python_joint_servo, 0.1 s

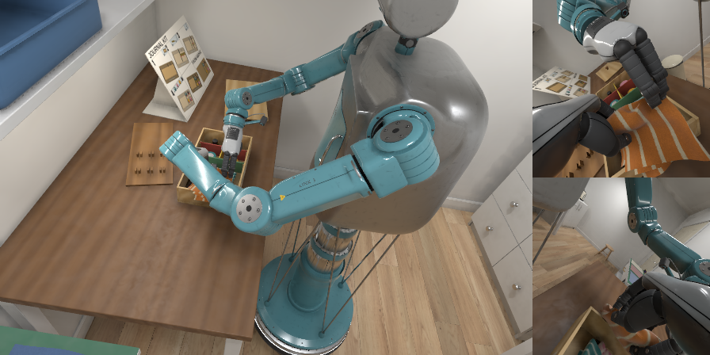R joints 40 28 -58 100 78 -55 -43, 385 6 139, 1 26 -97, 1 97 26, 1, tips 16 42 123, 21 57 125, 4 58 125. L joints 53 14 -58 66 79 -69 -51, 467 14 105, -11 0 -99, -2 100 0, 0, tips 17 -42 122, 21 -57 125, 4 -57 124. Torso joints 403. Base. Camera 284 731 853, -1 -72 -70, -98 -12 14
right.servo_j([0.698, 0.492, -1.007, 1.737, 1.357, -0.954, -0.753])
right.gripper.move(0.001)
right.move_thumb(0.016, 0.042, 0.123)
right.move_index(0.021, 0.057, 0.125)
right.move_middle(0.004, 0.058, 0.125)
left.servo_j([0.920, 0.237, -1.013, 1.157, 1.375, -1.212, -0.897])
left.gripper.move(0.000)
left.move_thumb(0.017, -0.042, 0.122)
left.move_index(0.021, -0.057, 0.125)
left.move_middle(0.004, -0.057, 0.124)
torso.move(0.403)
base.move(0.000, 0.000, 0.000)

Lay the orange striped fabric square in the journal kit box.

right.servo_j([0.689, 0.502, -1.001, 1.736, 1.372, -0.949, -0.774])
right.gripper.move(0.000)
right.move_thumb(0.018, 0.062, 0.113)
right.move_index(0.020, 0.043, 0.119)
right.move_middle(0.004, 0.049, 0.122)
left.servo_j([0.919, 0.234, -1.016, 1.160, 1.368, -1.206, -0.893])
left.move_thumb(0.018, -0.061, 0.114)
left.move_index(0.020, -0.041, 0.118)
left.move_middle(0.004, -0.050, 0.121)
